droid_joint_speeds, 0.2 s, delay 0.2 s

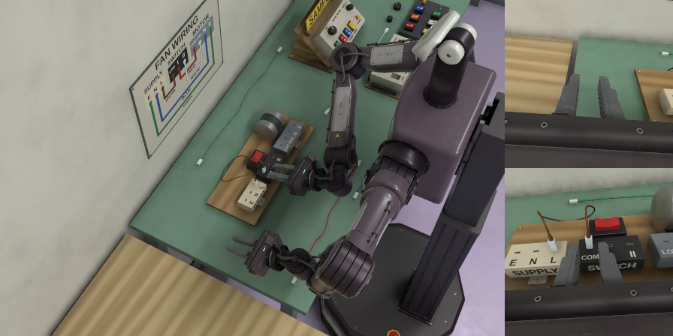R joints 69 -4 -120 100 6 -103 -67, 423 126 71, 93 0 -36, 0 -100 0, 22. L joints 6 111 -81 131 59 -13 -106, 396 420 128, 94 0 -34, 0 -100 0, 22. Torso joints 700. Base. Camera -54 1076 1667, 28 -48 -83, -88 -48 -2

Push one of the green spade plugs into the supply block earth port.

[-0.52, 0.23, 0.88, 0.36, 0.25, -0.12, -1.09, 0.80, 0.00, 0.00, 0.00, -0.01, 0.00, 0.01, 0.01, 0.80, -0.001, 0.000, 0.000, 0.00]
